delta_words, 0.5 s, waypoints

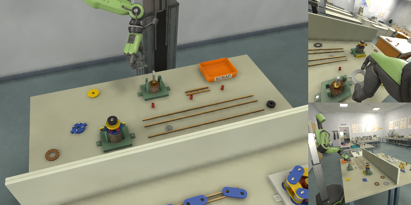R -73 790 994, 21 97 -8, -47 3 -88, 30, tips 16 16 108, 16 78 108, 6 44 64, -10 42 57. Base. Camera 1749, -1 72 69, 100 1 0

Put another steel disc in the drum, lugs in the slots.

R right 0 tipaway 0 close 15t500504499i501496499m500500500r500500501 B500500533
